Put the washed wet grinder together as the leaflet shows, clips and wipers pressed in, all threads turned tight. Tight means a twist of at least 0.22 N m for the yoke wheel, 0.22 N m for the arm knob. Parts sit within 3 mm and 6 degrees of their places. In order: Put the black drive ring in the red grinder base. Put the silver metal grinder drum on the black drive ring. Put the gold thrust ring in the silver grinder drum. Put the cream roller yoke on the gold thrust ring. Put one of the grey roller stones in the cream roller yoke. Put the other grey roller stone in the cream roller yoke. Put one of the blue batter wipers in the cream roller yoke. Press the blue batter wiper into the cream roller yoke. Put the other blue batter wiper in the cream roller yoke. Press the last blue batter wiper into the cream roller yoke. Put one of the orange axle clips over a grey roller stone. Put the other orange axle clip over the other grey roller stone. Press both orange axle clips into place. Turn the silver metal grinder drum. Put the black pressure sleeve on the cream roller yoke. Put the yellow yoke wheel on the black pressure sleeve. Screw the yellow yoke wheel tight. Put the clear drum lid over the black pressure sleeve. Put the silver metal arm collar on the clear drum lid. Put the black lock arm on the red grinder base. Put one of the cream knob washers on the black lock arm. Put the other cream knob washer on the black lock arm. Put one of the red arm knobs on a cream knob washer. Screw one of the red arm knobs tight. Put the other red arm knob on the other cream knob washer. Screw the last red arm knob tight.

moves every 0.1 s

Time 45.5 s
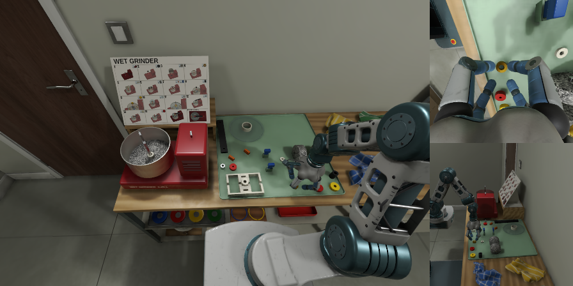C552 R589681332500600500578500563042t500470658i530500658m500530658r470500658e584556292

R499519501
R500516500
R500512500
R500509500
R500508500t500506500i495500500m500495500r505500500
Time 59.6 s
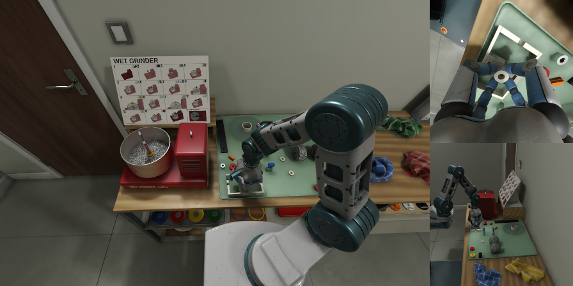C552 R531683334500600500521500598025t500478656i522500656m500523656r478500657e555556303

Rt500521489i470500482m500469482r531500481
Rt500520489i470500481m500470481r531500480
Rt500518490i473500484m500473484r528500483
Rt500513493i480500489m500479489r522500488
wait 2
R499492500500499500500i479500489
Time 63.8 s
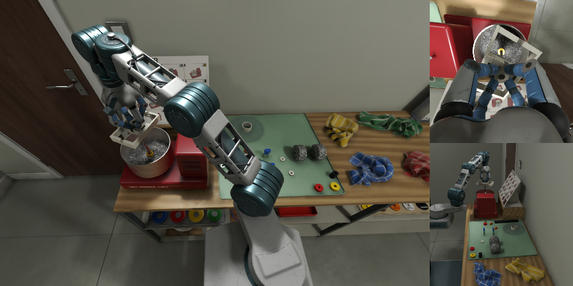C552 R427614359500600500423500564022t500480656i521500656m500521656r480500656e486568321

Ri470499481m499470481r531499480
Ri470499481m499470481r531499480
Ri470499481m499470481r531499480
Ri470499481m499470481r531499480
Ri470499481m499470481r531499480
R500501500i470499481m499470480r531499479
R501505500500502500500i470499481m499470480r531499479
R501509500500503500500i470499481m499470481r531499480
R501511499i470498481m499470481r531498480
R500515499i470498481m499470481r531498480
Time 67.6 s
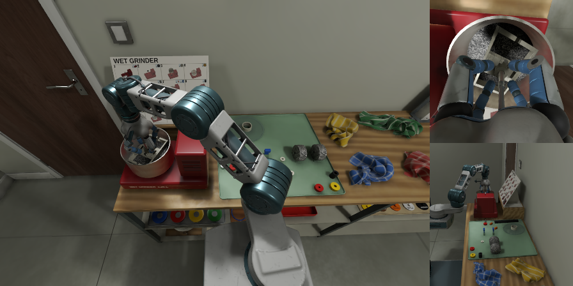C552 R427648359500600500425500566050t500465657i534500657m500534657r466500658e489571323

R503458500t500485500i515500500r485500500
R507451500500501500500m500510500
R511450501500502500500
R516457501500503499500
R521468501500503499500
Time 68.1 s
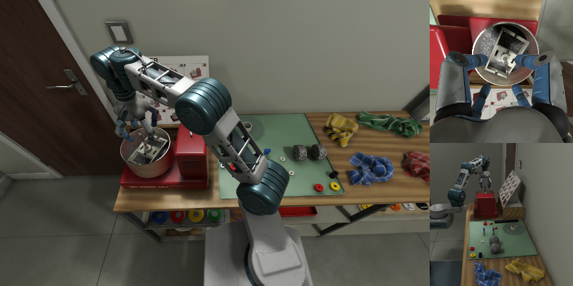C552 R431624359499600500427499568080t500450657i549500657m500549657r451500658e492565321

R528480502500504499500
R537488503500506500500
R548494504500508500500
R558496505499509499500
R565498505499511499500
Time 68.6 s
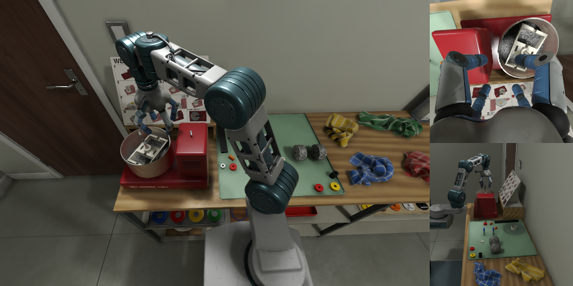C552 R452618361500600500435499576080t500450657i549500657m500549657r451500658e511557317

R566499505499512500500
R567500505500513500500
R567501506500514500500
R565507505499515499500
R564513505499515499500
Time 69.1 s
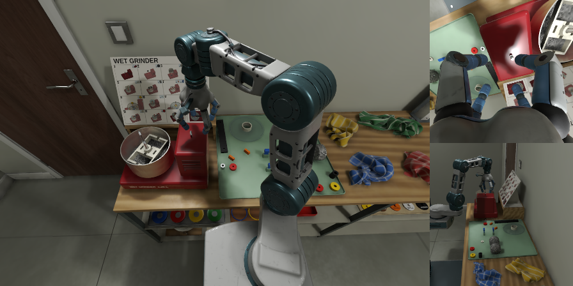C552 R487619363499600500456499590080t500450657i549500657m500549657r451500658e536550310

R560518505499514499500
R555520505500512500500
R547519504500508500500
R541517503
R543518504500497499500
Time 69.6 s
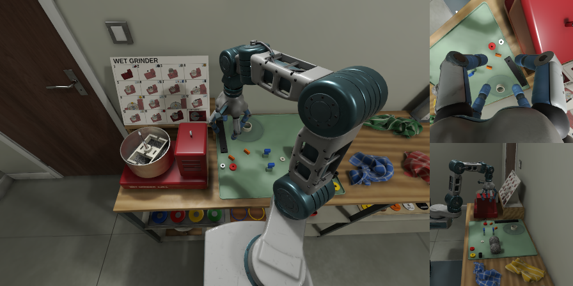C552 R514629365499600500472500596080t500450657i549500657m500549657r451500658e550549304

R550521504500493499500
R557523504500491500500
R560524505500490500500
R561525505500489500500
R561526505500489499500
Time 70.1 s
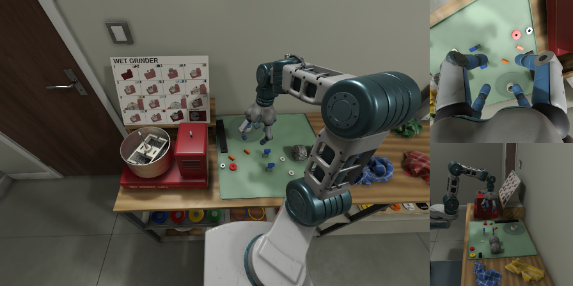C552 R543641367499600499457500590080t500450657i549500657m500549657r451500658e561549303

R561526505501489499500
R561525505501488500500
R562525505501488500500
R561525505500488499500
R560525505500487499500
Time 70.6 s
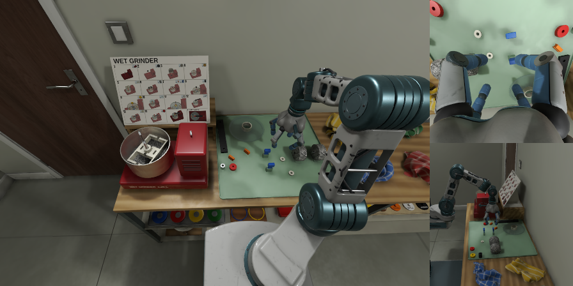C552 R575655369499600499438500579080t500450657i549500657m500549657r451500658e572553308

R558524505501487499500
R553522504501489500500
R544518504501491499500
R530512504
R518507503
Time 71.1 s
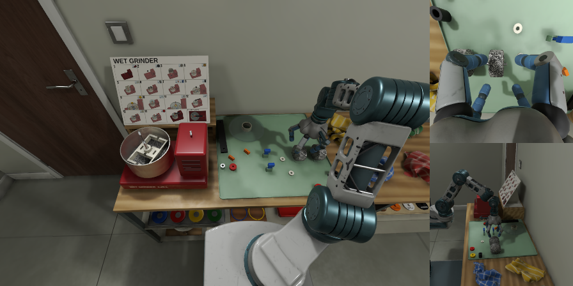C552 R600665371500600500425500566080t500450657i549500657m500549657r451500658e583559314

R509503501
R504501500
R501500500500500500500
hold
hold
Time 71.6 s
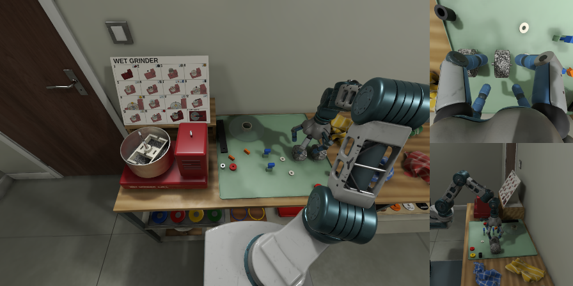C552 R603666371500600500425500566080t500450657i549500657m500549657r451500658e585560315

hold
hold
R499508500500501500500
R499516501500502500500e504507505
R499519501
R500517500
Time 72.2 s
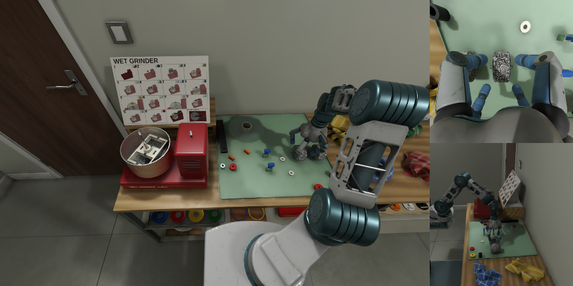C552 R602672372500600500426500568080t500450657i549500657m500549657r451500658e586562317

R500514500
R500511500t500506500i494500500m500495500r506500500
R500506500t500512500i488500500m500488500r512500500
R500503500t500512500i488500500r512500500
Rt500506500i494500500m500493500r503500500
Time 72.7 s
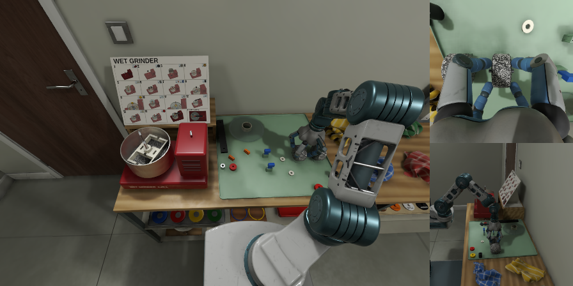C552 R603676372500600500426500568059t500461657i540500657m500540657r461500658e586564319

R500500500t500505499i492500498m500492498r509500498
Rt500513495i478500492m500479493r522500492
Rt500521491i466500485m500468485r535500484
Rt500521491i466500484m500467485r534500484
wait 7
R500498500
hold
hold
R497491500
R493482500500499500500
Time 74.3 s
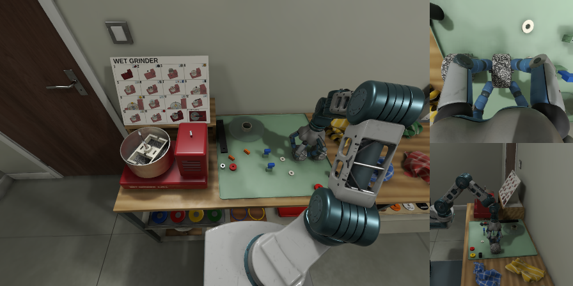C552 R602675371500600500426500568053t500464656i537500657m500536656r463500657e586564318

R485475499500498500500
R476471499500497500500
R463469499500495500500
R452469500500493500500
R445469499500492500500
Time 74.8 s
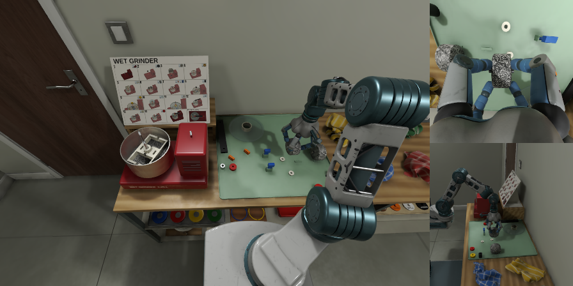C552 R587661371500600501422500562053t500464656i537500657m500536656r464500657e577556312

R442468499499491500500
R442467498499490500500
R441468499500490500500
R441468499500490501500
R441468499500489501500
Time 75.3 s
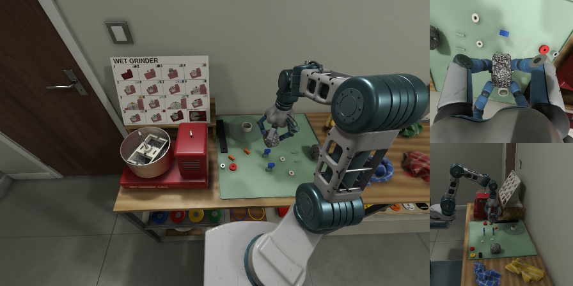C552 R557645371500600500412500548053t500464656i537500657m500536656r464500657e565551305

R441468499500489500500
R441468499499489500500
R441467499499489501500
R441468499500488501500
R441468499500487500500
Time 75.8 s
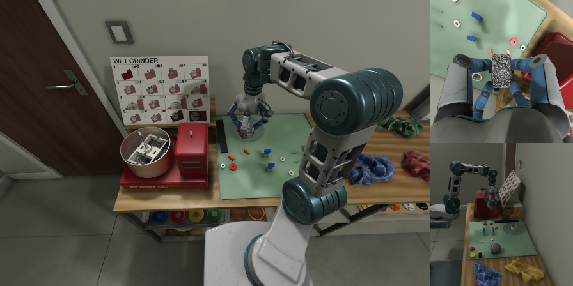C552 R526629371500600500404500529053t500464656i537500657m500536656r464500657e554550305

R441468499500486500500e476503513
R441469499500486500500
R441471498500486501500
R438476499500486501500
R437481499500486500500
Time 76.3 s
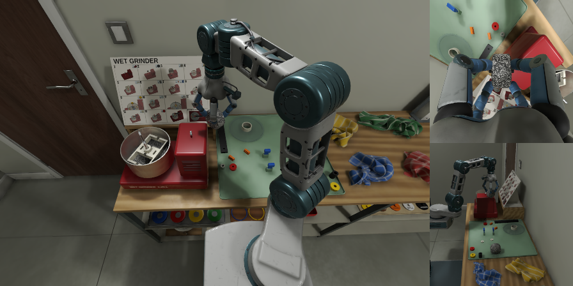C552 R495614370500600500400500504053t500464656i537500657m500536656r464500657e539552313

R437486499500487500500e458514521
R437492498501487500500e458518520
R437501498501488501500e455519518
R437508499500489501500
R437514498500489501500
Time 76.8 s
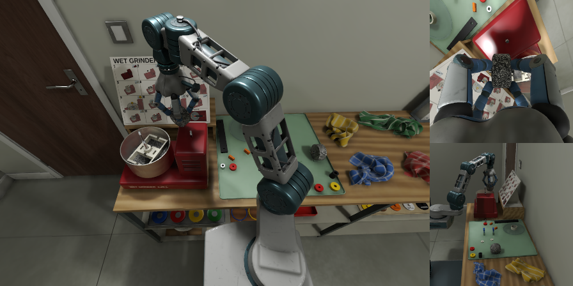C552 R462612370500600500402500482053t500464656i537500657m500536656r464500657e515560323

R438517498501490501500
R445518499501491501500
R453518499501493501500
R466520500501495500500
R477522500501497500500e481504501
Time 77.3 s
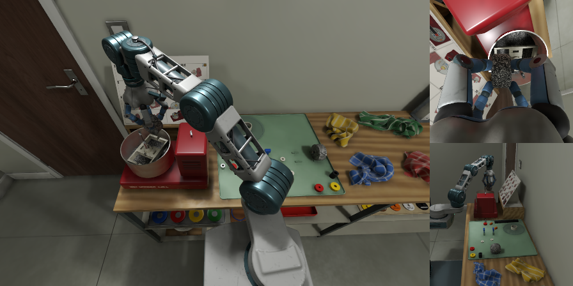C552 R435623369501600500406501467053t500464656i537500657m500536656r464500657e492570327

R489528501500498501500e492496497
R494532500e496494495
R499527500
R501518501
R501508500
